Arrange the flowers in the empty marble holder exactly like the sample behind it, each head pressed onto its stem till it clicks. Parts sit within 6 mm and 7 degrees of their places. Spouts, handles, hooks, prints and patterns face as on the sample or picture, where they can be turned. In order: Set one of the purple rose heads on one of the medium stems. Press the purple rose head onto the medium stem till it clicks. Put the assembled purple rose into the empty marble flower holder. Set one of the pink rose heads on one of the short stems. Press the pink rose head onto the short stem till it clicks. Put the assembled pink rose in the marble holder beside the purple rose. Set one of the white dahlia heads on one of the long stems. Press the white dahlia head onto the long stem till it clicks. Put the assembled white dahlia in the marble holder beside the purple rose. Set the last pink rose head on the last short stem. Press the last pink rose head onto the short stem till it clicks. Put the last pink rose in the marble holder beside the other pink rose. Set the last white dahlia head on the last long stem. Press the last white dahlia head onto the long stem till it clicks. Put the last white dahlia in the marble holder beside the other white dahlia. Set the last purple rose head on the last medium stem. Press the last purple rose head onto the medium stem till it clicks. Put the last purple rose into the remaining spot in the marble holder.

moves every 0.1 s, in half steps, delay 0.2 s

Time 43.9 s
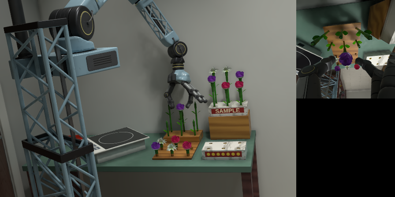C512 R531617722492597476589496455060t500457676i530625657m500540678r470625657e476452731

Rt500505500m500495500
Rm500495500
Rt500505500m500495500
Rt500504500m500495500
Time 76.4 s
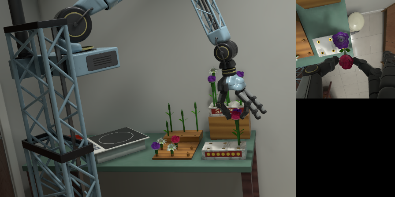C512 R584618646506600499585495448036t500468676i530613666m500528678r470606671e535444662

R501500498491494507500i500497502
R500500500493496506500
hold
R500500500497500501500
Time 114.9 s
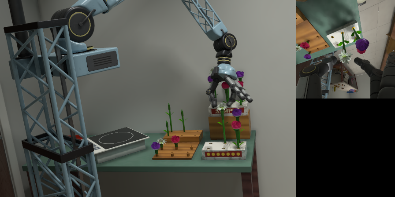C512 R574606667479590462574489434052t500461676i530623658m500537678r470622659e523450691

R479468509502464501500i500501499r500503497
R473480513502462501500
R469490514502462501500i500502498
R467498513502462501500
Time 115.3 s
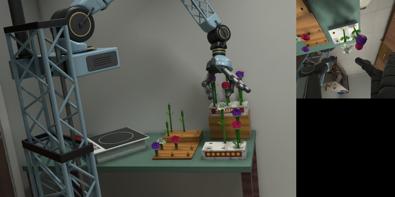C512 R571597668486591460585490448058t500458676i530623658m500540678r470622659e517440691

R468504511502462501500
R470506512503462499500
R472508513503462499500
R472508513502462501500
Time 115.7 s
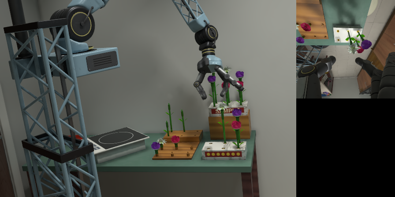C512 R565597670497591459596491473059t500458676i530623659m500540678r470622659e510435694

R472510511502462501500
R473510509504462501500
R476510508504462501500
R475510510504462501500
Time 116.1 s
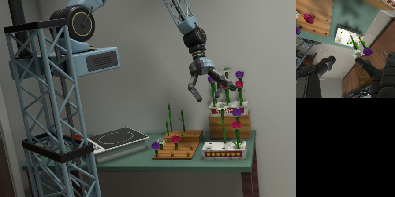C512 R560599673509592462600491501059t500458676i530623659m500540678r470622659e504432698

R475512509502462501500
R475512510501462503500
R476512508501462503500
R478512507504462501500
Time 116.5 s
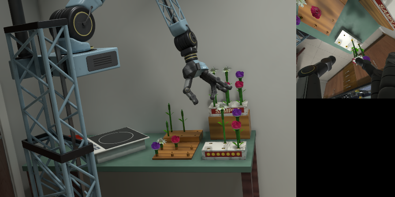C512 R555602675518593467596492528059t500458676i530623659m500540678r470622659e499431701

R477512508504462501500
R475512510501462503500
R476512508501462503500
R478514507501462503500
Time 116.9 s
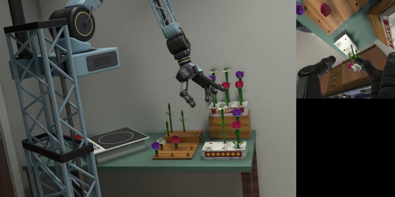C512 R550604677524594475584493554059t500458676i530623659m500540678r470622659e494431706

R476512506501462503500
R476512508501462503500
R476512508501462503500
R478514507501462503500e464532544
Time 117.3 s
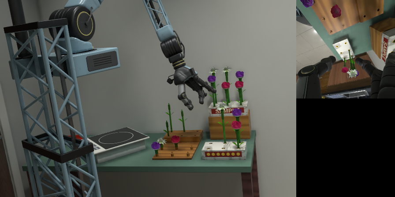C512 R545607679528594483566494575059t500458676i530623659m500540678r470622659e488435713

R478514507501462503500e464534544
R476514508499462504500e464536542
R475514510499464502500e466536538
R475514510501464503500e468538537
